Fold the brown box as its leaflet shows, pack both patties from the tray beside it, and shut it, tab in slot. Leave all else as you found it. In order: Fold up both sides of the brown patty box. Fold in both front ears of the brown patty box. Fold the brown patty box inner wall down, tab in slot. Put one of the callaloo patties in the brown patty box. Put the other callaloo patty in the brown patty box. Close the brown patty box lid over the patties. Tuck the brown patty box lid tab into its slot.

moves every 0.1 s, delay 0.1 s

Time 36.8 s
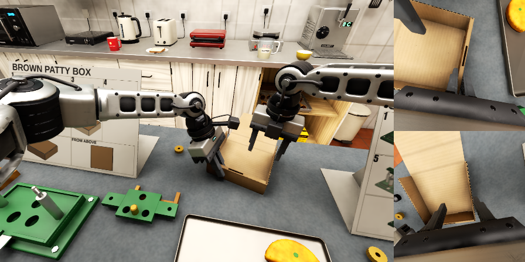C538 R549594340492600503589508455052e600526288 L522606335542588479454500411008e439540312

R481509464501501502460
R489507480499500501460
R497503494499500500480
R500501499500500500500
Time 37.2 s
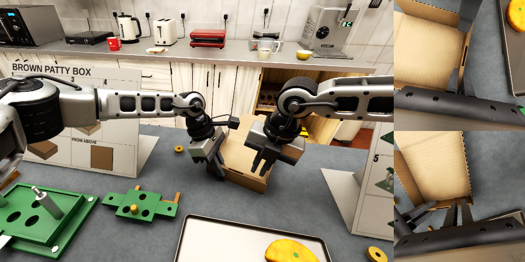C538 R543596328489599506588512455000e606524284 L522606335542588479454500411008e439540312

hold
hold
hold
R500507501 L500503500
R500513500 L500506500
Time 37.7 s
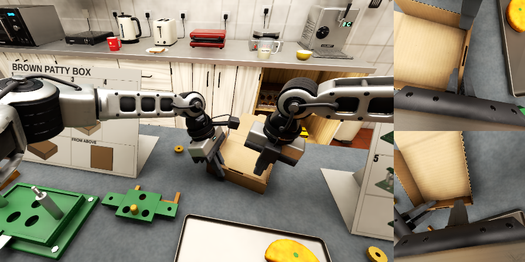C538 R543596328489599506588512454000e606524284 L522606335542588479454500411008e439540312

R500518500
R500518500 L500506500
R500518499
R500518499 L500506500499500500514
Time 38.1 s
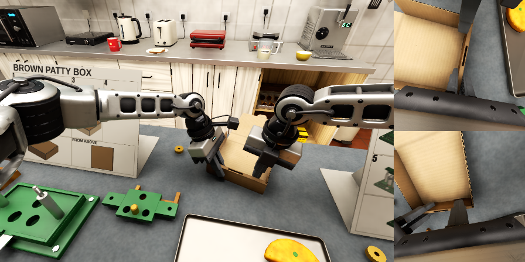C537 R543600329489599507588513455000e606526285 L522607336542588479454501411008e439541312

L501506500499500500504
L501503501
hold
L500500502500500500515
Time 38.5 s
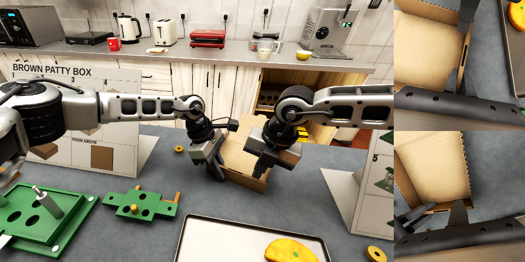C538 R543600329489599507588513455000e605527285 L522608336542588478454500411013e439541312

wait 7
L500501502
hold
hold
hold
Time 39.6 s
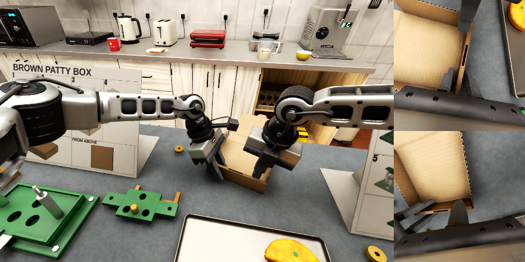C538 R543600329489599507588513455000e605527285 L522608336542588478454500411028e439541312

L500501501500500500472
hold
L500501502
hold
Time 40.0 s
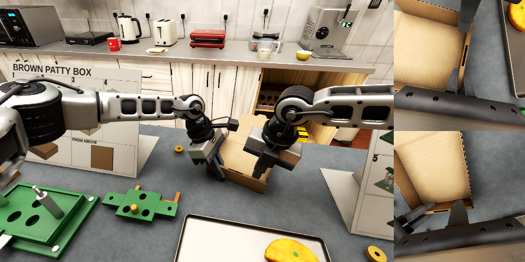C538 R543600329489599507588513455000e605527285 L522608336542588478454500411009e439541312

R500508499
R500496499
R501487496500496499500 L500501499500499501500
R502484491502489500500 L499501494500497501500
R504487487502484500500 L498501488500496500500
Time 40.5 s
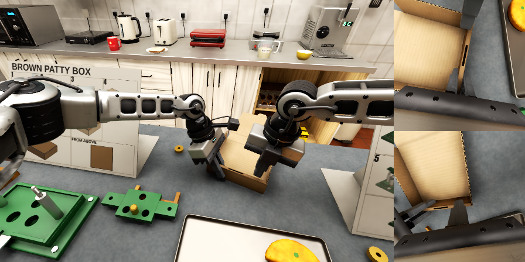C538 R543596327489599506590512459000e606525284 L522608335542588479455500411009e439541311

R505490486502483500500 L498501486500495500500
R505491480503478499500 L499501484500495501500
R506493469503468496500e512493486 L498501482500495501500
R507494461502460494540e513494485 L498501480499494501500
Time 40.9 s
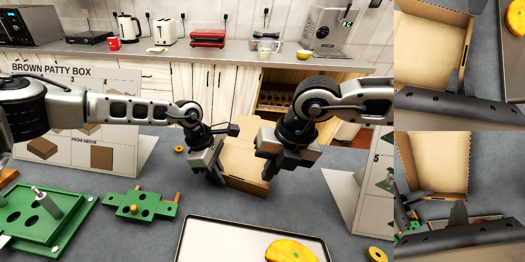C538 R545592319488599506599512489000e611524279 L522608329544588483462501407009e435539311

R507493458501458494540e514496484 L498501480499494501500e493489499
R508492458501458495540e512495484 L498501481500494501500e495487497
R508493459500458495532 L498501481500494500500
R507496460499458495500 L498501482499494500500
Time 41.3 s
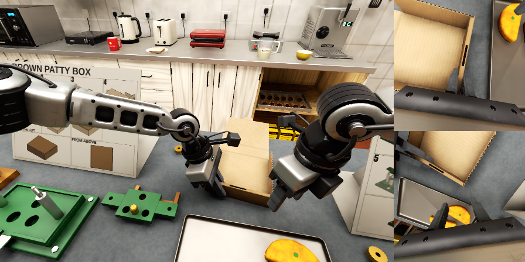C538 R548589301494600504586503550067e616521272 L521608320545588487471500404009e431534310

R506500463499458495500 L499501485499495501500
R505505472499464496500 L499501488499496501500
R504508483499475498500 L499501490500497500500
R502507493499486499500 L499501493500498500519
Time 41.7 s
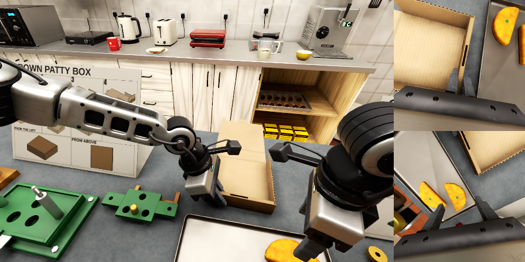C538 R551589287499600501546499589073e620522268 L520608314546588490478500402009e429531310

R501504498499495499500
R500501500
hold
R500500500500500500500 L496488501
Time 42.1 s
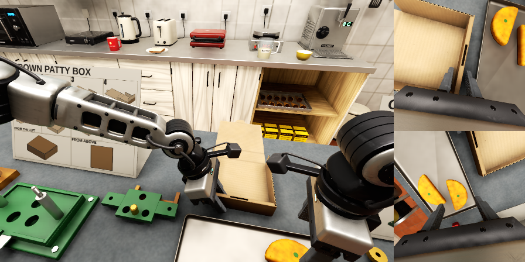C538 R551591286500600500538500592073e620523268 L520608313546588490480500402028e429530309

Re499496500 L489467503500500501500
L481455506502500508512
L474458509504500520500
L477470509504500522500
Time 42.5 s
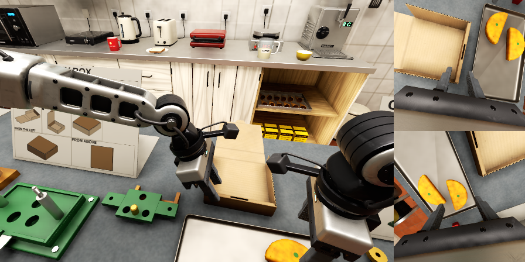C538 R551591286500600500538500592073e620522268 L514594315539592492480500402040e425523307

L489486505502500512500
hold
hold
hold
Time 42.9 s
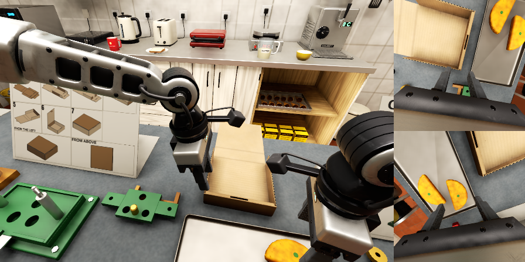C538 R551591286500600500538500592073e620522268 L509589317524597495480500402040e429514306

L500500500
hold
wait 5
R501513498500503500500
R503525497500506500489
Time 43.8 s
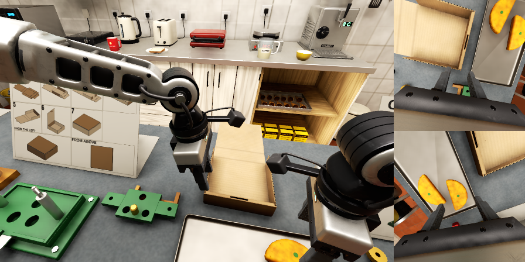C538 R551591286500600500539500592073e620522268 L509589317524597495480500402040e429514306

R504530496500506500500
R504527496500506500500
R502517497 L500500499
hold
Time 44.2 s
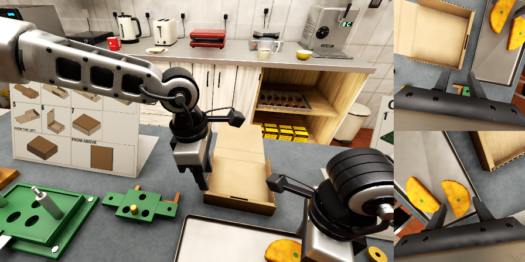C538 R553603284500600500547500588062e620528269 L509589317524597495480500402040e429514306

hold
hold
R500505500 L489497483500496500500e490489492
R500510500 L478494466500492500510
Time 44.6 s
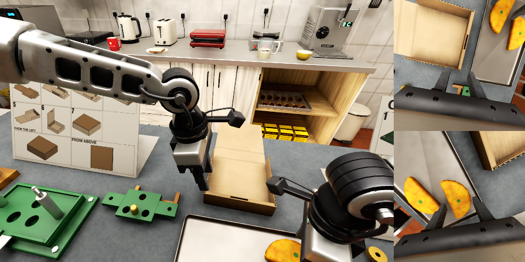C538 R553604284500600500547500588062e620529269 L509588316524597495481500402040e429514306

R500512499 L473492459500490500500
R500511500 L474492460500490500520
R500507500 L474493460500490501500
L476494462499491501500
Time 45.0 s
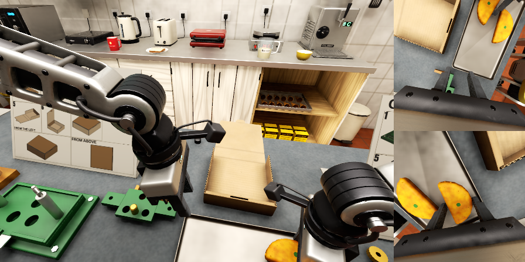C538 R553609284500600500547500588062e620531269 L498585298525597499495500400040e418507298

L485496476499494500500
L494499492
hold
R500500500500500500497 L500501500500501501509
